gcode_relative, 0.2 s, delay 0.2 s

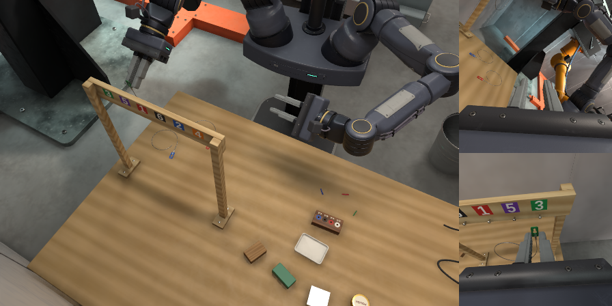R 675 -302 344, 82 -9 -56, -11 -99 0, 11. L 545 37 267, -24 -96 -14, -70 7 71, 25. Camera 1157 190 979, -50 -24 -83, -40 92 -3

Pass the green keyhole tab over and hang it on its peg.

T1 G91 G1 X6.4 Y-1.3 Z-1.9 A0.1 B0.2 C0.0 S0.0
T2 G91 G1 X0.0 Y-0.1 Z0.0
